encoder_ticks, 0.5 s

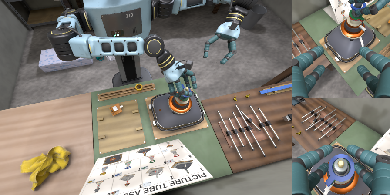R joints 110 4 -95 79 -105 51 -43, 570 168 261, 59 49 -64, 64 -77 1, 22, tips 19 -22 129, 19 17 128, -19 29 131, -19 -29 131. L joints 85 94 -59 113 -63 71 -112, 462 332 284, 52 -49 -70, -69 -73 0, 57, tips 19 37 131, 19 -37 131, -19 -37 131, -19 37 131. Torso joints 563. Base. Camera 769 -53 723, -43 11 -90, 27 96 -2
3295,2093,969,2951,855,2633,1562,22,19,-22,129,19,17,128,-19,29,131,-19,-29,131,3014,3117,1372,3331,1334,2853,776,57,19,37,131,19,-37,131,-19,-37,131,-19,37,131,563,0,0,2048

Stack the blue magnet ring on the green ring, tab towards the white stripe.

3272,2098,947,2971,818,2610,1591,22,19,-21,129,19,16,128,-19,17,128,-19,-17,128,3014,3117,1372,3332,1334,2853,776,58,19,37,131,19,-37,131,-19,-38,131,-19,37,131,563,0,0,2048
